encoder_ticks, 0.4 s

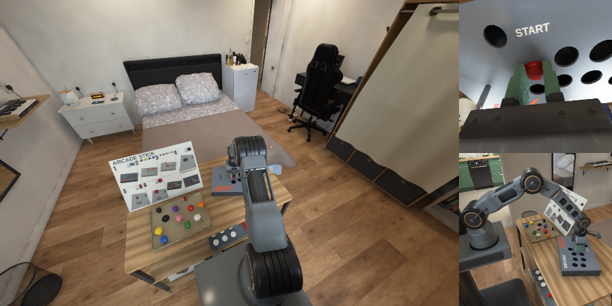R joints 15 58 81 0 42 7, 573 -142 68, -1 0 -100, -38 -93 0, 23. Torso joints 503. Base. Camera 17 133 817, 68 -30 -67, -40 -92 0
2223,2704,2968,2046,2526,2128,23,503,0,0,2048

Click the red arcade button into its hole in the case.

2223,2702,2968,2046,2528,2128,38,503,0,0,2048
